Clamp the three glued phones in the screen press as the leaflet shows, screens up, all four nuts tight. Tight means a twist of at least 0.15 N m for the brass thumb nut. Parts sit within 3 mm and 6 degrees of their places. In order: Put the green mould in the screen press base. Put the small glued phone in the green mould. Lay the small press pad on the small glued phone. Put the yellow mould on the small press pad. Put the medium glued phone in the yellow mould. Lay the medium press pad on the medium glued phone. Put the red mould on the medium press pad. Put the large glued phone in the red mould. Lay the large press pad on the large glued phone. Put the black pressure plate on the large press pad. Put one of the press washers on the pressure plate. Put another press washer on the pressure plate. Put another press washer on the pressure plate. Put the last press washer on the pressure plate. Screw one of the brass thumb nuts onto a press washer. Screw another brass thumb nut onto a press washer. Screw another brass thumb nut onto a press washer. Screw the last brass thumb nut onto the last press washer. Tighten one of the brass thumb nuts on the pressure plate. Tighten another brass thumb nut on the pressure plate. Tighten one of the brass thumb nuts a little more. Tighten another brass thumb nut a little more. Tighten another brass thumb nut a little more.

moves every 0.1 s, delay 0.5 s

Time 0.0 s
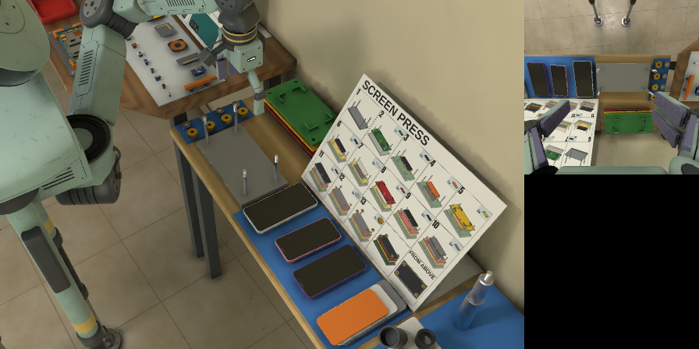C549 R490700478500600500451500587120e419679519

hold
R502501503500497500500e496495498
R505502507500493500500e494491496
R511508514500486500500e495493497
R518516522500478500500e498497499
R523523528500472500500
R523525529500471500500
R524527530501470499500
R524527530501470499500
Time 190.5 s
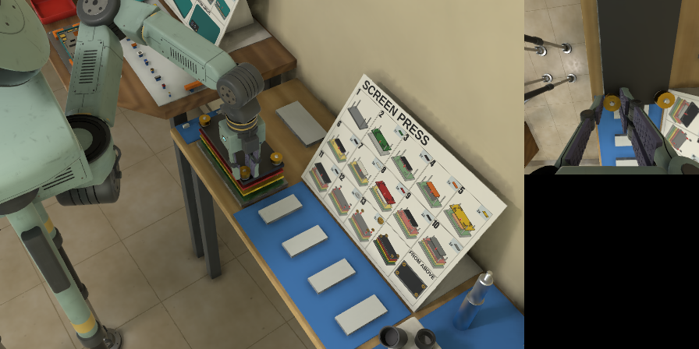C549 R489744464500600500596500527026e419684521

R500500499500557500500e503507501
R500500499500558500500e500500500
R500500499500558500500e500502501
R500500500500557500500e501504501
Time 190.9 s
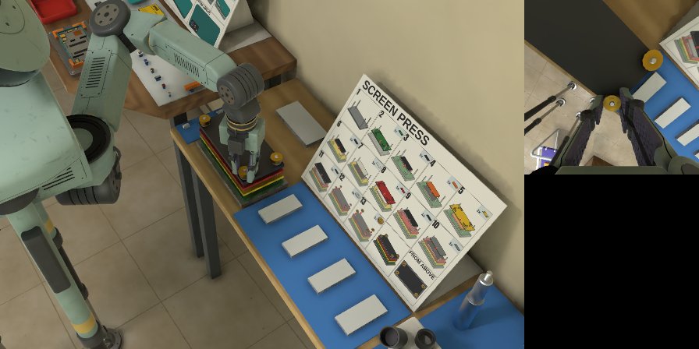C549 R489744465500600500590500456026e421692523

R499500500500558500500e500501500
R499500500500558500500e500502500
R499500500500557500500e500499499
R499500500500558500500e501500499
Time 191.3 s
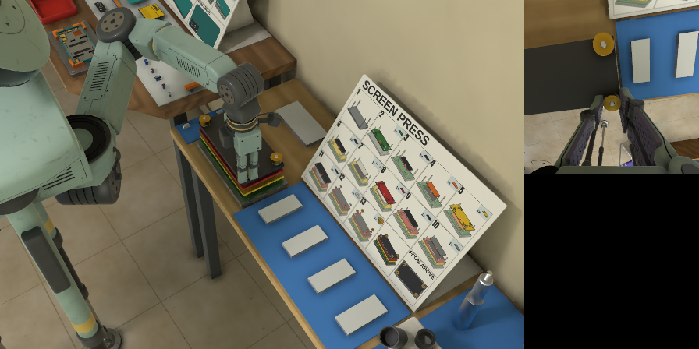C549 R489744465500600500517500401026e423697524

R499500500500558500500e499496499
R499500500501558500500e500500500
R499500500501558500500e499498500
R499500501500559500500e500502500
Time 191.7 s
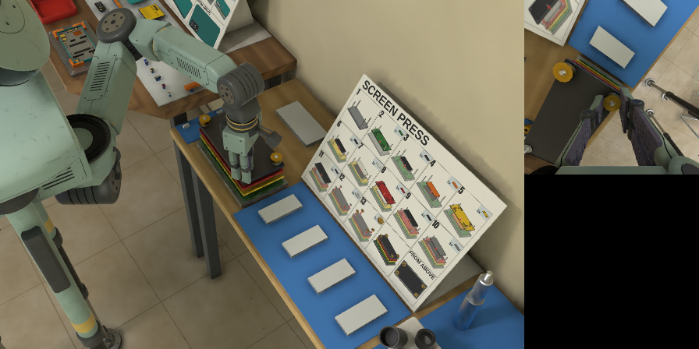C549 R489744465500600500438500421026e423697525

R499500501500558500500e497497500
R499500501501556500500
R499500501501557500500e500500500
R499500501500558500500e500502500
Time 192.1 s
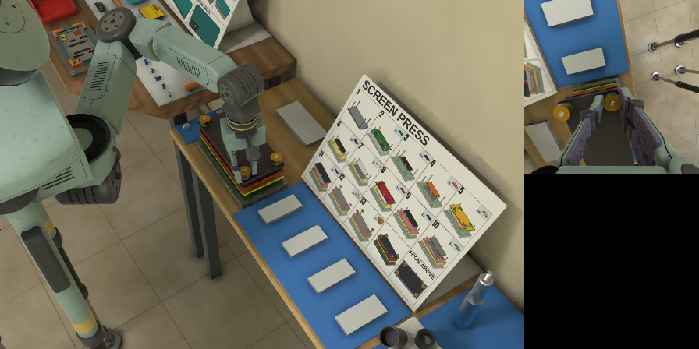C549 R490744464500600500400500493026e423697525

R500500501500558500500e498495499
R500500501501558500500e501501500
R500500501501556500500
R500500501500546500500
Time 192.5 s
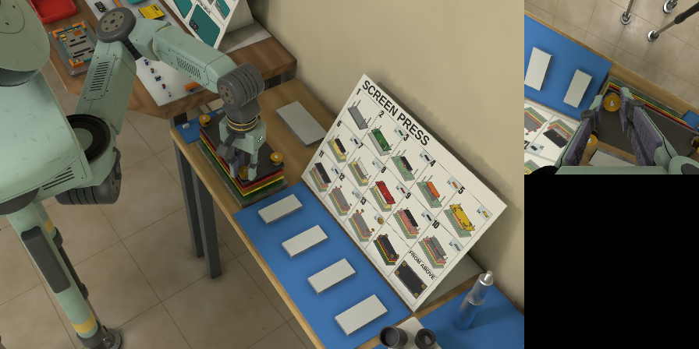C549 R489744464500600500428500569026e423698525

R500500501500533500515
R500500500500507500511
R500500500500483500500
R500500500500462500500
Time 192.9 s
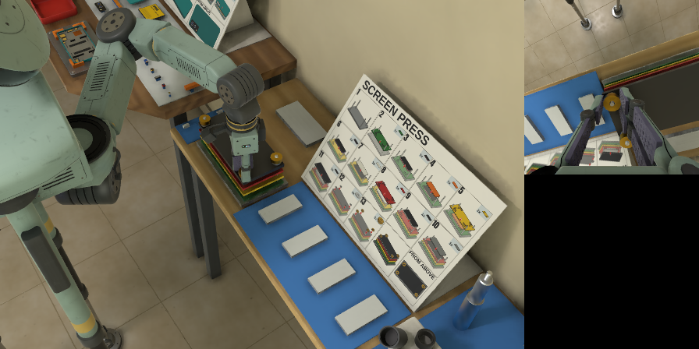C549 R489744464500600500493500600026e423697525

R500500500500449500500
R500500500500443500500e491472495
R500500500500442500500
R500499500500442500500
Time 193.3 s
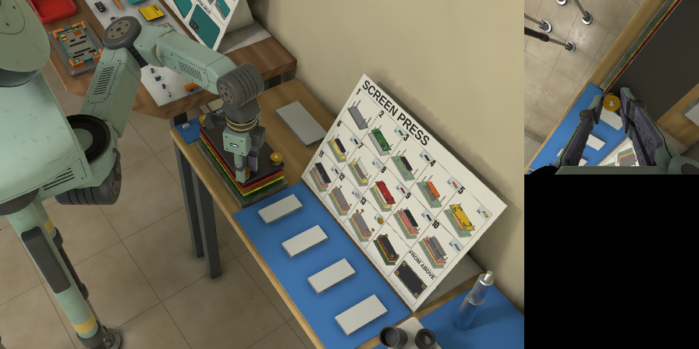C549 R489744464500600500533500594035e425702525

R500500500500442500500
R500500500500443500500
R500500500500444499500e496491497
R500500500500442499500e500504501
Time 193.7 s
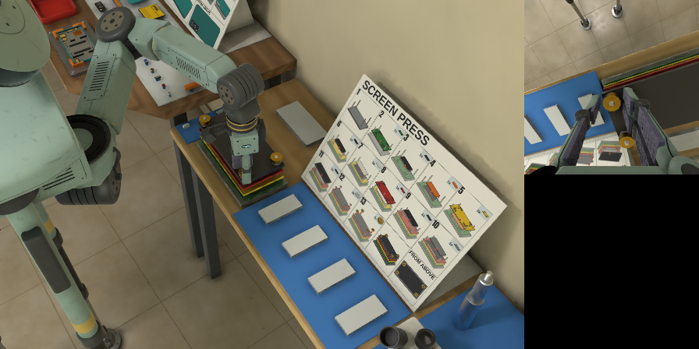C549 R489744464500600500462500592037e421691523

R500500500499442500500e500504501
R500500500499442500500e500504501
R500500500500443500500e499497499
R500500500500443500500e500500500
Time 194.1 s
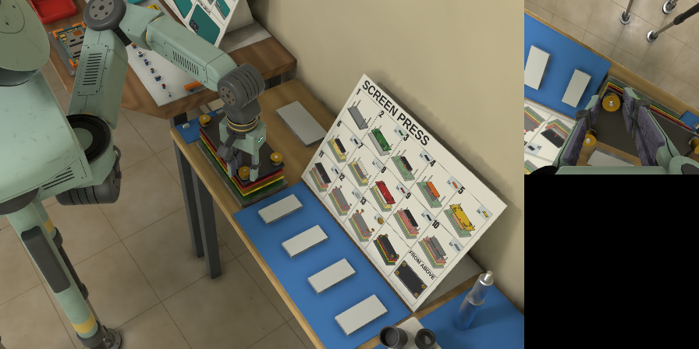C549 R489744464500600501406499533037e419683521

R500499500500443500500e499499500
R500500500500442500500e500503501
R500500500500441500500e499497499
R500500500500441500500e499499500
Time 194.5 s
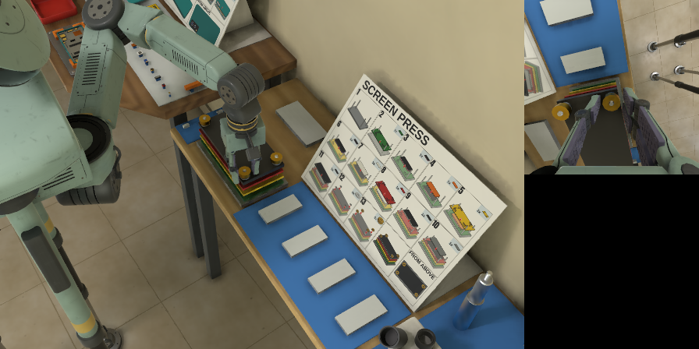C549 R489744464500600500412500452037e419684521

R500500500500442500500e501502501
R500500500500442500500e501501500
R500500500500443500500e500499499
R500500500500442500500e499497499
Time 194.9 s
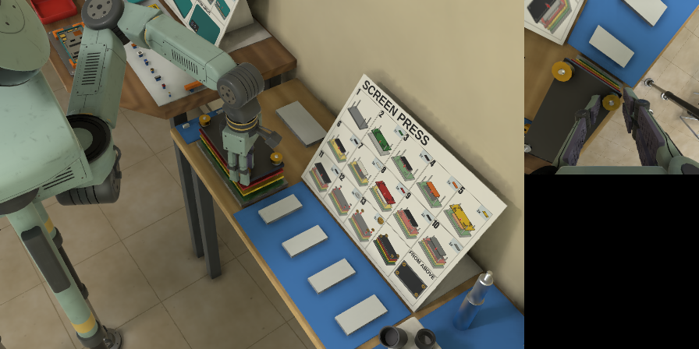C549 R489744464500600500476500403037e419684521

R500500500500442500500e500502501
R500500500500443500500e501501500
R500500500500442500500e501503501
R500500500500443500500
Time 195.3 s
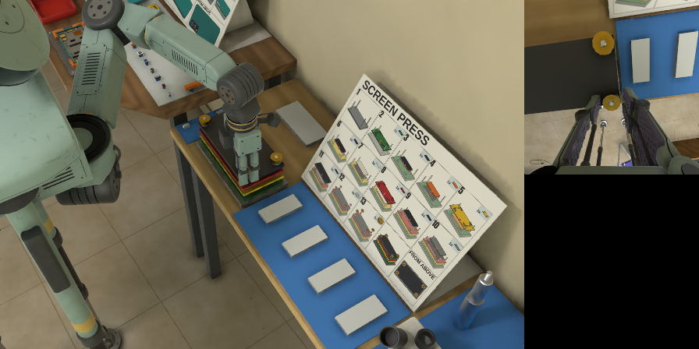C549 R489744464500600500556500417037e419683521

R500500500500446500500e496482493
R499500500500465500500
R500500500500487500500
hold
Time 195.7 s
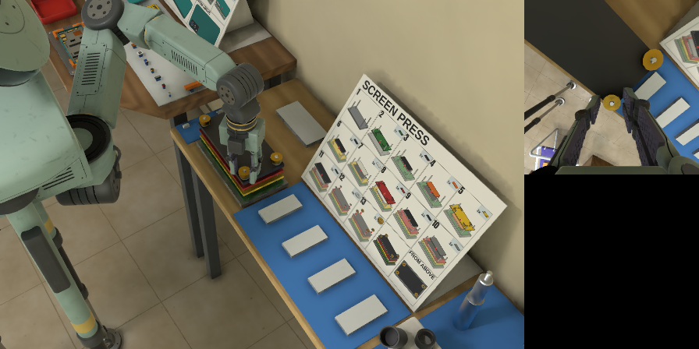C549 R489744464500600500599499486037e419684521

R501500500500500500478
hold
R500500500
hold
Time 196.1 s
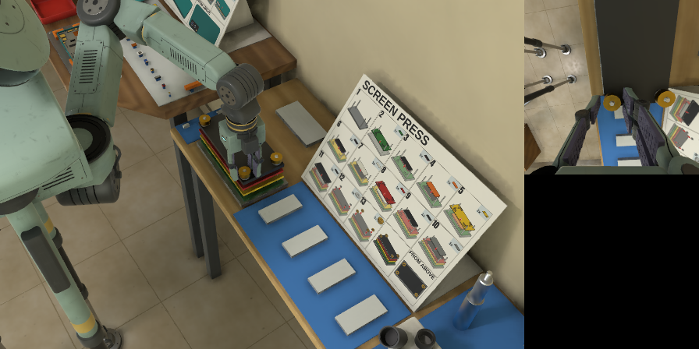C549 R489744464500600500589499546037e417678519

hold
hold
hold
hold
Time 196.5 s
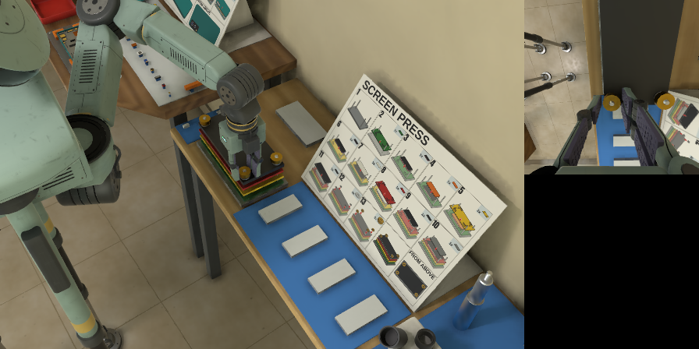C549 R489744464500600500588500547027e417678519

R500499500500524500500
R500500500500547500500
R500500500500557500500e508529510
R500500500500557500500
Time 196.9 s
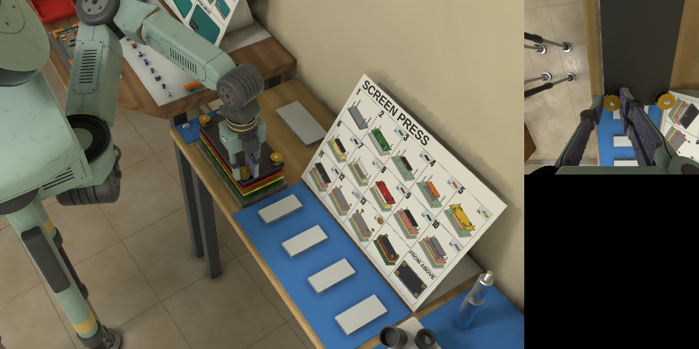C549 R489744464500600500588500547026e417678519

R501500500500558500500
R501500500500558500500
R500500500500558500500e510528505
R500500500500557500500e504512502
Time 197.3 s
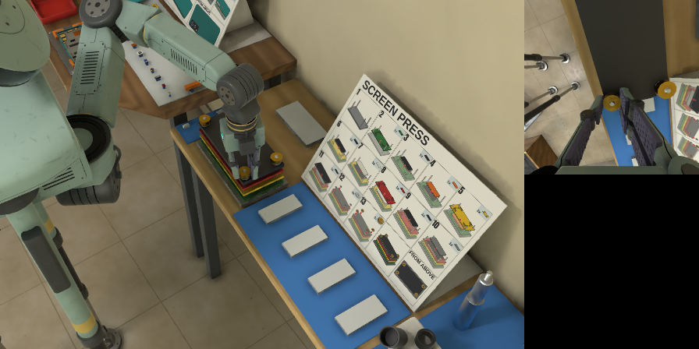C549 R489744464500600500600500506026e419686522

R500500500500558501500e503505501
R500500499500557501500e500497500
R500500499500558500500e501501500
R500500499500557500500e499495499
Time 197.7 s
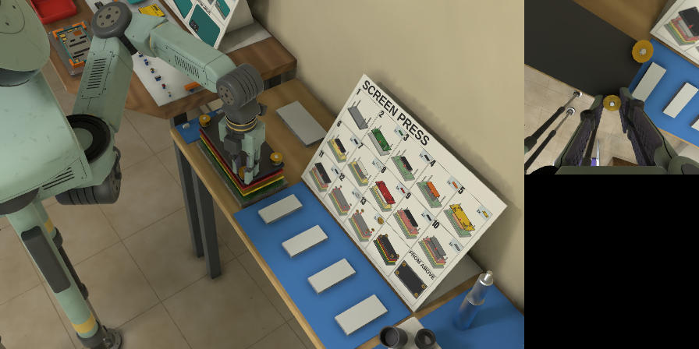C549 R489744465500600500578500438025e422694524

R500500500500559500500e500500500
R499500500500558500500e498496499
R499500500500558500500
R499500499500557500500e501502500
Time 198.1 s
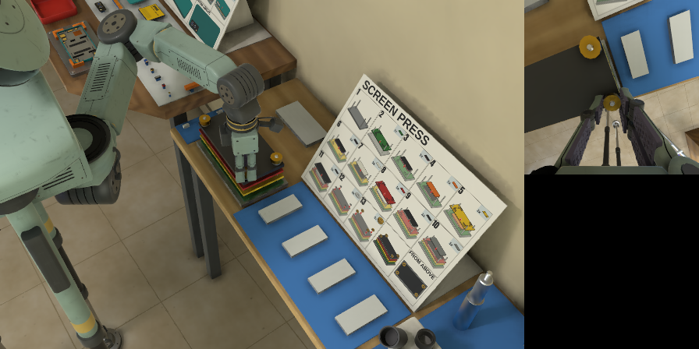C549 R489744465500600500497500400025e423697525

R499500500500558500500e500501500
R499499500500559500500e499496499
R499499500500558500500e501499499
R499499500500557500500e500497499
